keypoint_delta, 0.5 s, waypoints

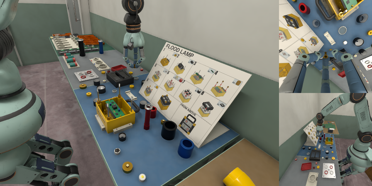R -8 277 683, 7 100 3, -80 4 60, 8, tips 0 -11 146, 11 6 146, -11 6 146. Base. Camera 459, 3 53 84, 100 -5 0

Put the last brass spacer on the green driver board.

R496507301493501502507500494t500509495i489493494m512493492 B500500500
